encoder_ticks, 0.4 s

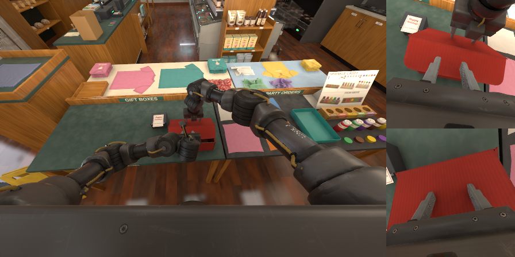R joints 74 -7 -92 43 -67 -21 -48, 644 0 997, 26 2 -97, 7 -100 0, 70. L joints 41 13 -74 113 -29 -103 -74, 497 27 1063, 77 6 -64, 7 -100 0, 42. Torso joints 945. Base. Head 0 54. Camera 123 -1 1631, 58 0 -81, 0 -100 0
2887,1970,1003,2541,1288,1806,1503,70,2512,2195,1202,3339,1717,873,1207,42,945,0,0,2048,2048,2667

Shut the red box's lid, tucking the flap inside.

2887,1970,1003,2540,1288,1807,1502,70,2519,2184,1190,3322,1715,879,1221,42,945,0,0,2048,2047,2667
